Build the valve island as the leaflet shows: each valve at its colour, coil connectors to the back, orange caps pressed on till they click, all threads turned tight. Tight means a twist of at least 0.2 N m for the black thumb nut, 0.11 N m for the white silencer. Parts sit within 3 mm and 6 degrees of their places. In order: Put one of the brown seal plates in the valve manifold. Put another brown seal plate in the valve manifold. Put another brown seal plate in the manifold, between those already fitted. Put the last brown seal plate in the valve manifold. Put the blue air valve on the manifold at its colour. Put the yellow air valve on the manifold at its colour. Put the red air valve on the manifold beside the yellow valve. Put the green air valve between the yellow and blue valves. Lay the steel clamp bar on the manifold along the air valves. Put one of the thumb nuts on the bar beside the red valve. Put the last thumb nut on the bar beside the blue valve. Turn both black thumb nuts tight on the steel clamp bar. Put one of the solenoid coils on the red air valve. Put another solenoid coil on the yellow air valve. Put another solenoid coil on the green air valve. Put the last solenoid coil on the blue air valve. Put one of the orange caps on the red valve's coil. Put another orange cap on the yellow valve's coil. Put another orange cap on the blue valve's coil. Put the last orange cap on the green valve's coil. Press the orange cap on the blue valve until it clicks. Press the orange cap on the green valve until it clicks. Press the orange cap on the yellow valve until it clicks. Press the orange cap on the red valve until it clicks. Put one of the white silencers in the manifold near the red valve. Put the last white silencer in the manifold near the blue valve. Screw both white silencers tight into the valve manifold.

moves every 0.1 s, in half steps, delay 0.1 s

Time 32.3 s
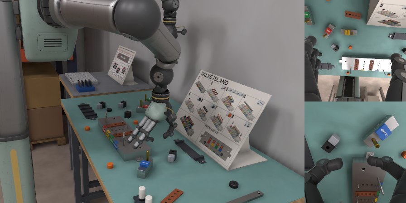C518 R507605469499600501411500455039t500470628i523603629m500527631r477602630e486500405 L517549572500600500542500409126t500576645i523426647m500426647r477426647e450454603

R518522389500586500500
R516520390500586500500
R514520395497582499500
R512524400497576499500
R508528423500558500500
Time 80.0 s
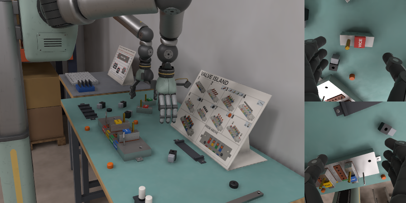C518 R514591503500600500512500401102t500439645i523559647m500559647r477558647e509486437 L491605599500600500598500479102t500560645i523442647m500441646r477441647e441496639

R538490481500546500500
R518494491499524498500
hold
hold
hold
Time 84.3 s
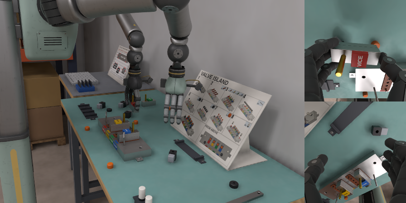C518 R521590499500600500483500402102t500439645i523559647m500559647r477558647e507485434 L478608572500600500528500404080t500550645i523463647m500452647r477463647e451493626

L455488421498594501500
L455488419498596501500r500499500
L457488420498592501500e529480422
L457490425498588501500
L460490432500582500500
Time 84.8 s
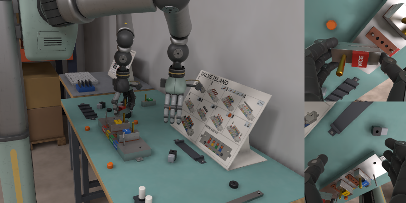C518 R521590499500600500483500402102t500439645i523559647m500559647r477558647e507485434 L466606550500600500443500418080t500550645i523462647m500453647r477462646e460488608

L470492447499562498500i500499500
L478494466498542501500
L487496484498520501500
L495498498500506500500
Lt500497500
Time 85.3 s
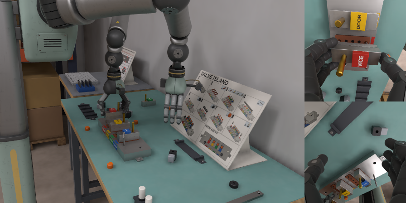C518 R521590499500600500483500402102t500439645i523559647m500559647r477558647e507486434 L459604537500600500410500457080t500551645i523461647m500453647r477462646e463485594

L498498501
hold
L500502500500498500500
L503508501500496500500
L503512503
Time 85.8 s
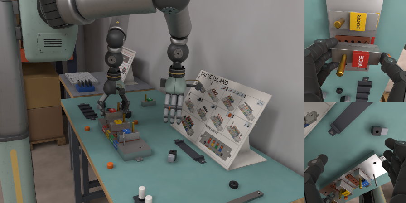C518 R521590499500600500483500402102t500439645i523559647m500559647r477558647e507486434 L460605537500600500409500458080t500551645i523461647m500453647r477462646e464486594

L503510503499498498500
L505510502499496498500
L504510500
L500512500
L498514501
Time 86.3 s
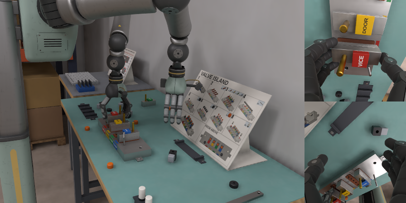C518 R521590499500600500483500402102t500439645i523559647m500559647r477558647e507486434 L462608537500600500411500455080t500551645i523461647m500453647r477462646e464488594

L498514501
L498514501
L496510501
L496504501
hold
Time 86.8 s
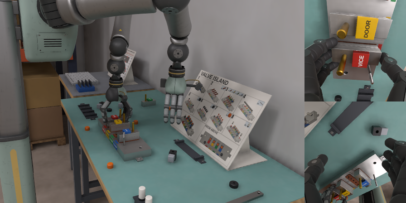C518 R521590499500600500483500402102t500439645i523559647m500559647r477558647e507486434 L462612537500600500411500455080t500551645i523461647m500454647r477462646e464492593

hold
R514498507500504500500 L498500501t500498500m500504500
R531498513500508500500 L498500501500498500500t500501500m500501500
R549498521500514500500 Lm500499500
R562498527500516500500 L498498501500500500500t500501500i500499500r500499500
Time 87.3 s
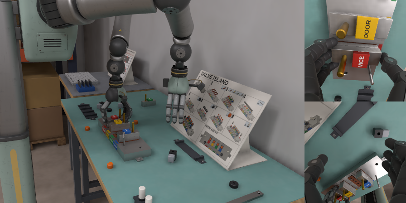C518 R524590501500600500480500402102t500439645i523559647m500559647r477558647e508486436 L462613537500600500411500454081t500552644i523461647m500453647r477462646e464492593

R555496525500514500500 Lt500501500i500498500m500499500r500498500
R537496517500510500500 Lt500501500i500497500m500498500r500497500
R518498508499506498500 Lt500505500i500494500m500495500r500494500
L496494500t500508500i500488500m500491500r500488500
L496478500t500509500i500484500m500489500r500484500
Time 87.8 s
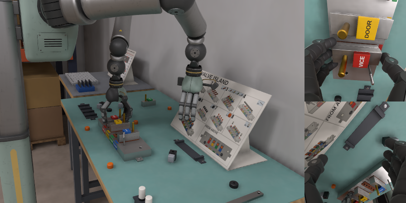C518 R537590506500600500469500405102t500439645i523559647m500559647r477558647e511486444 L462613537500600500411500454086t500554645i523458647m500451647r477459647e464492593

L497460503500498500500i500486500m500491500r500486500
L503440514500486500500r500491500
L511428532500470500500t500500501m500499500
L521440563500442500500t500498501m500501500
L529462588500414500500t500498500m500502499
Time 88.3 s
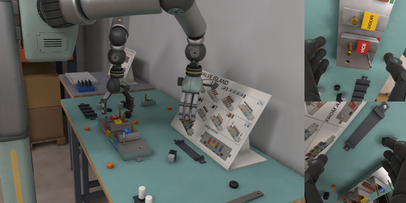C518 R537590506500600500469500405102t500439645i523559647m500559647r477558647e511486444 L463600540500600500417500445105t500562645i523441647m500439647r477442647e462483599

L532486597500402500500t500499500
L535500598500402500500e462508582
L536506600500400500500e460512577
L535504598500400500500
L535504598502400499500
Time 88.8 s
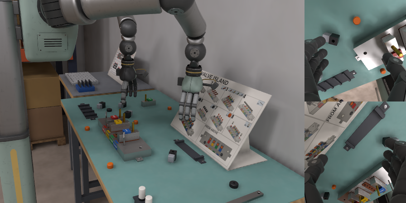C518 R537590506500600500469500405102t500439645i523559647m500559647r477558647e511486444 L473596566500600500490500400101t500560645i523441647m500442646r477441647e451482623

L535504598502402499500
L536504600502400499500
L535504598500402500500
L535504598500402500500
L535504598502400499500e473516528
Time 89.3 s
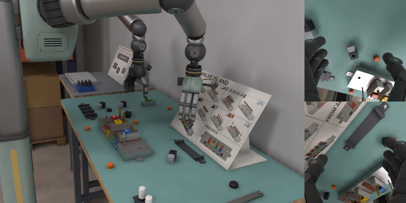C518 R537590506500600500469500405102t500439645i523559647m500559647r477558647e511486444 L483598593500600500576500435101t500561645i523441647m500442646r477441647e439487639

L534504596502402499500e480514519
L537504597502402499500
L533504594502406499500
R498496501 L529508583502416499500
L519522557502442499500
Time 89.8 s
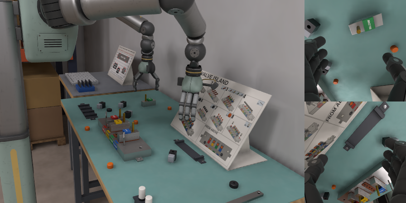C518 R537590506500600500469500405102t500439645i523559647m500559647r477558647e511486444 L494599620500600500597500522101t500561645i523441647m500442646r477441647e433493646

L509532527502470499500
L503522507
L498506501500498500500
hold
hold
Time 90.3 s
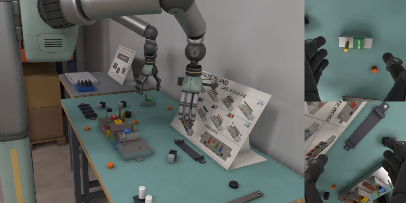C518 R537590506500600500469500405102t500439645i523559647m500559647r477558647e511486444 L497604629499600500587501550101t500561645i523441647m500442646r477441647e433498645

hold
hold
L500516500499498498500
L502538499501496497500
L502556499500494500500
L502564499
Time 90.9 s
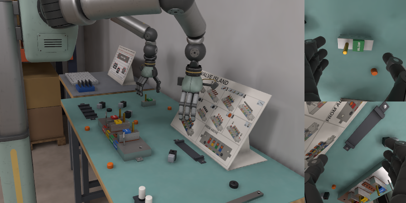C518 R537590506500600500469500405102t500439645i523559647m500559647r477558647e511486444 L497609629500600500586500551101t500561645i523441647m500441646r477441647e434500645

L498554501
L497536499
L497518499
hold
hold
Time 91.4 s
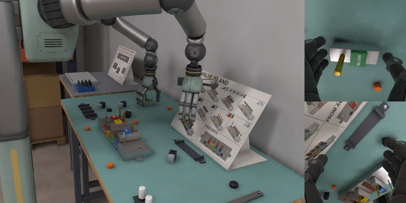C518 R537590506500600500469500405102t500439645i523559647m500559647r477558647e511486444 L498621629500600500585501553101t500561645i523441647m500441646r477441647e436508642

hold
hold
Lt500497500i500503500m500504501r500503500
Lt500494500i500506500m500508501r500506500
Lt500490500i500509500m500511500r500509500
Lt500490500i500511500m500511500r500511500
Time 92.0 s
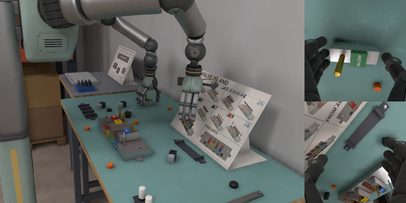C518 R537590506500600500469500405102t500439645i523559647m500559647r477558647e511486444 L498621629500600500585500553093t500557645i523445647m500447647r477445647e436508642

Lt500492500i500510500m500504500r500504500
Lt500494500i500504500m500497500r500504500
Lt500501500m500502500
Lt500491501i500505500m500510500r500508500
Lt500480499i500511499m500515499r500512499
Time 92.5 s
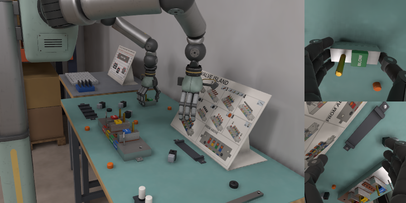C518 R537590506500600500469500405102t500439645i523559647m500559647r477558647e511486444 L498621629500600500585500553082t500551645i523454647m500451647r477454647e436508642

Lt500475498i500513499m500516499r500513499
L497488499i500513499m500522498r500513499
L497470499t500480497i500506500m500522499r500508499
L501454482502514499500t500487498i500498500m500521499r500502500
L507444452500536500500t500492499i500493501m500519500r500497501e518460486
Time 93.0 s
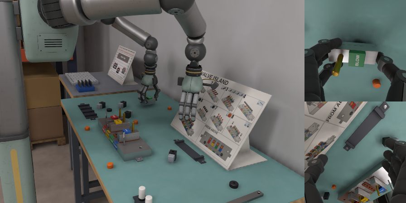C518 R537590506500600500469500405102t500439645i523559647m500559647r477558647e511486444 L498617628500600500586500552078t500544646i523469646m500448646r477470645e436507643

L511454420500556500500t500495500i500492501m500518500r500495501e536462471
L516470399500572500500t500497500m500516500r500495501e547470455
L510484390500580500500t500498500m500515500r500496500
L507486387500584500500t500498500m500513500r500496500
L500488386500584500500t500498500
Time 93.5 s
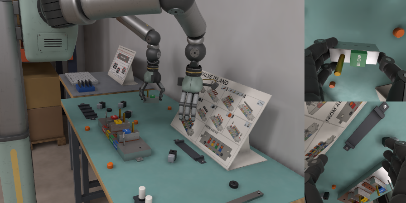C518 R537590506500600500469500405102t500439645i523559647m500559647r477558647e511486444 L501609603500600500600500491080t500548645i523461647m500451647r477464647e444497635

L494486388498584501500i500498500
L490486388498584501500t500497500m500510500
L487486387500586500500t500497500i500499500r500499500
L482486391500586500500t500496500
L474486392498586501500t500495500m500510499e531474427
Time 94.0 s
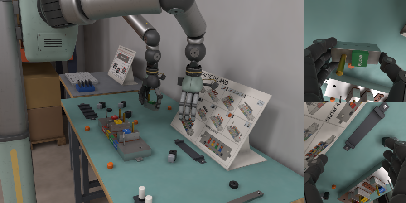C518 R537590506500600500469500405102t500439645i523559647m500559647r477558647e511486444 L499606572500600500562500421080t500550645i523460647m500453647r477462646e456492618

L466486393497588499500t500494500
L459486393497588499500
L457486397500586500500
L453486398500588500500t500495500
L448486398500590500500e512494428
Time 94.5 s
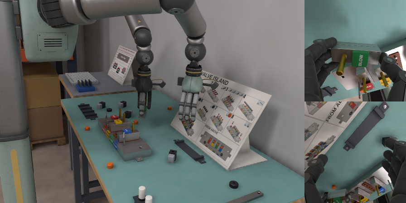C518 R537590506500600500469500405102t500439645i523559647m500559647r477558647e511486444 L490603542500600500483500402080t500550645i523460647m500453647r477462646e463485597

L442486403498590501500e510514438
L438488411498588501500m500509500e507516443
L439490419500584500500t500495500e505514438
L449502437500566500500e504522451
L470520462498538501500
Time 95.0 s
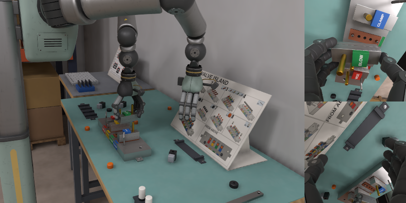C518 R537590506500600500469500405102t500439645i523559647m500559647r477558647e511486444 L475600517500600500416500446080t500551645i523460647m500453647r477462646e465486579

L488524486498516501500
L495512498
hold
hold
hold
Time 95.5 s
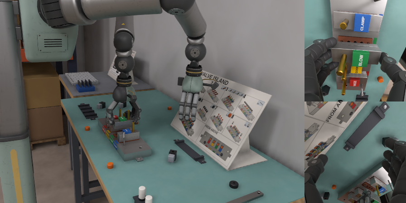C518 R537590506500600500469500405102t500439645i523559647m500559647r477558647e511486444 L472604514499600500410499456080t500551645i523460647m500453647r477462646e466490575

L496506501e501514502
L499514503e501524504
L499518503499498498500e503528507
L499518503e500528504
Re500500504 L496516501e500534500
